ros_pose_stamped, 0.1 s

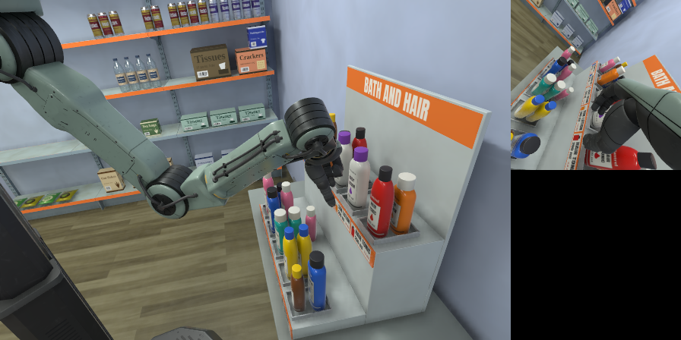R 460 -462 355, 17 -24 -96, 82 57 1, 55, tips 19 19 148, 30 93 150, 8 93 150, -13 48 80. Base. Camera -33 -722 748, 60 62 -50, 66 -74 -12
pose: {position: {x: 0.4597, y: -0.4620, z: 0.3546}, orientation: {x: 0.459, y: 0.876, z: -0.066, w: 0.134}}
gripper: {position: 0.0548}
thumb: {thumb_x: 0.0191, thumb_y: 0.0191, thumb_z: 0.1482}
index: {index_x: 0.0304, index_y: 0.0926, index_z: 0.1498}
middle: {middle_x: 0.0083, middle_y: 0.0933, middle_z: 0.1498}
ring: {ring_x: -0.0133, ring_y: 0.0481, ring_z: 0.0797}
base: {forward: 0.0000, left: 0.0000, turn_left: 0.000}

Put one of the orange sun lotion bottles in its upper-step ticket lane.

pose: {position: {x: 0.4732, y: -0.4967, z: 0.3905}, orientation: {x: 0.458, y: 0.875, z: -0.072, w: 0.141}}
gripper: {position: 0.0551}
thumb: {thumb_x: 0.0192, thumb_y: 0.0189, thumb_z: 0.1482}
index: {index_x: 0.0304, index_y: 0.0929, index_z: 0.1498}
middle: {middle_x: 0.0084, middle_y: 0.0934, middle_z: 0.1497}
ring: {ring_x: -0.0133, ring_y: 0.0481, ring_z: 0.0799}
base: {forward: -0.0002, left: 0.0000, turn_left: -0.001}
